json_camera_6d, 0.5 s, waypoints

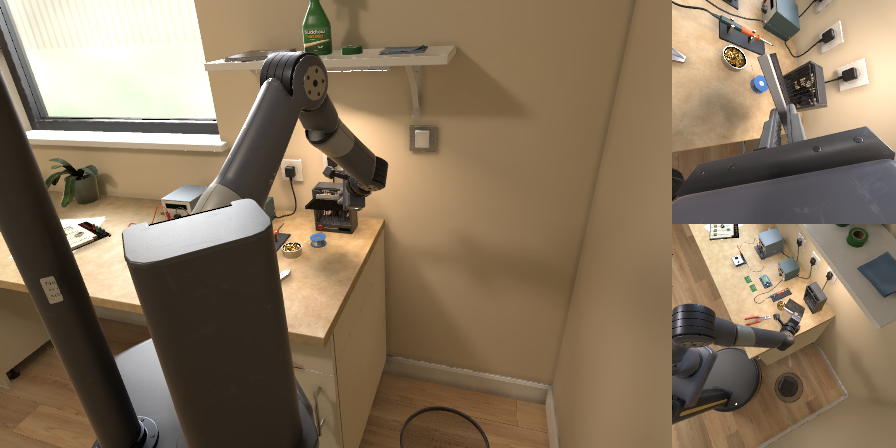R 17 -75 1237, -31 20 93, -1 -98 21, 11. Camera 1466, -7 -89 -45
{"arm": {"position": [0.017, -0.075, 1.237], "rotation": [-0.952, -0.050, -0.303, -0.014, -0.978, 0.206], "gripper": 0.011}}

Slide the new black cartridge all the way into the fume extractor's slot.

{"arm": {"position": [-0.025, -0.185, 1.291], "rotation": [-0.985, -0.121, 0.123, 0.170, -0.814, 0.555], "gripper": 0.010}}
